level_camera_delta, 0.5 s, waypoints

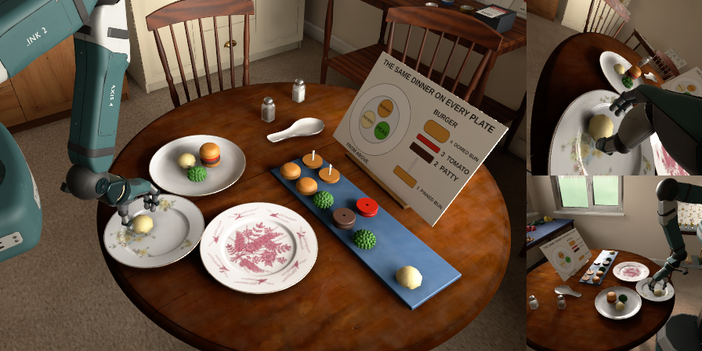R -288 770 744, 0 100 0, 47 0 88, 56, tips 15 11 124, 24 82 125, 7 82 125. Base. Camera 817, 0 65 76, 100 0 0

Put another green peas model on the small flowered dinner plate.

R684482482500548500506t500497500i499503500m499504500 B500500500
